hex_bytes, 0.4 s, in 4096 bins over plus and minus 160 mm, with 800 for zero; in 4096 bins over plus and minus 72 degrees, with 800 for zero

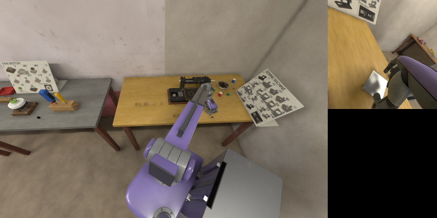R 411 844 618, 0 100 0, 62 0 -79, 35, tips 15 11 112, 15 85 113, 6 37 87, -9 32 78, -18 32 70. Base. Head -55 53. Camera 1669, 0 80 60, 100 0 0

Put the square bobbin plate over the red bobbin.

8077E89078007FF81D9FA800800800800800800800800800800800800800800800800800800800800
